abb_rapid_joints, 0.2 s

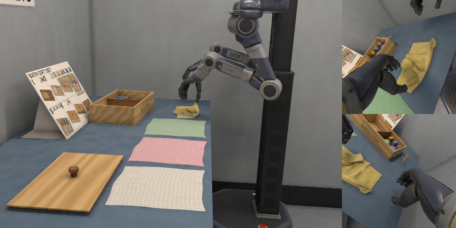R joints -29 -31 24 137 12 -65 1, 325 -185 122, 8 2 -100, 98 18 9, 45, tips 15 17 125, 21 77 126, 4 77 125, -13 77 122, -28 79 109. L joints -10 -21 -7 129 10 -71 -20, 318 80 93, 3 -2 -100, -82 57 -4, 59, tips 15 -10 124, 21 -84 125, 4 -84 125, -12 -84 121, -28 -87 109. Torso joints 636. Base. Camera 247 1848 475, 9 -96 -26, -99 -10 2
T_ROB_R: MoveAbsJ [-28.9,-31.3,24.2,136.8,12.3,-65.4,1.2], vmax, fine, tool0;
T_ROB_R: g_MoveTo 44.8;
T_ROB_R: Set_thumb [14.8,17.2,124.7];
T_ROB_R: Set_index [21.0,77.2,125.7];
T_ROB_R: Set_middle [4.0,76.8,125.2];
T_ROB_R: Set_ring [-12.8,77.2,121.6];
T_ROB_R: Set_little [-27.7,79.4,108.8];
T_ROB_L: MoveAbsJ [-9.6,-20.9,-6.7,128.7,10.5,-70.8,-19.9], vmax, fine, tool0;
T_ROB_L: g_MoveTo 59.3;
T_ROB_L: Set_thumb [14.5,-9.8,124.5];
T_ROB_L: Set_index [21.4,-84.2,125.3];
T_ROB_L: Set_middle [4.3,-83.9,125.3];
T_ROB_L: Set_ring [-12.2,-84.4,121.4];
T_ROB_L: Set_little [-27.8,-86.6,109.2];
Set_torso [636.0];
Set_base [0.0,0.0,0.0];

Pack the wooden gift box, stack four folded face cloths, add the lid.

T_ROB_R: MoveAbsJ [-29.0,-32.1,21.7,136.6,10.2,-64.1,2.7], vmax, fine, tool0;
T_ROB_R: g_MoveTo 51.7;
T_ROB_R: Set_thumb [14.8,11.2,124.7];
T_ROB_R: Set_index [21.0,82.2,125.7];
T_ROB_R: Set_middle [4.0,82.8,125.2];
T_ROB_R: Set_ring [-12.8,83.2,121.6];
T_ROB_R: Set_little [-26.7,82.4,108.8];
T_ROB_L: MoveAbsJ [-9.6,-22.1,-7.8,128.6,8.7,-69.4,-17.7], vmax, fine, tool0;
T_ROB_L: g_MoveTo 56.2;
T_ROB_L: Set_thumb [15.5,-13.8,124.5];
T_ROB_L: Set_index [21.4,-82.2,125.3];
T_ROB_L: Set_middle [4.3,-82.9,125.3];
T_ROB_L: Set_ring [-12.2,-82.4,121.4];
T_ROB_L: Set_little [-27.8,-84.6,109.2];
Set_base [0.2,0.2,0.0];
